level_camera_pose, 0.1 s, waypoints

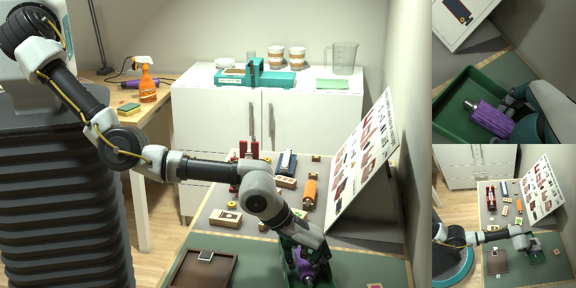R 169 703 870, 0 100 0, 100 0 0, 35, tips 15 22 125, 24 72 125, 6 72 125, -10 42 57, -22 42 51. Base. Camera 728, -2 42 91, 100 4 0
R542676467500600500600500500035t500500500i500500500m500500500r500500500l500500500 B500500500

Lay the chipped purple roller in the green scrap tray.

R542670467500600500600500500038t500497500i500502500m500503500r500499503l500499503
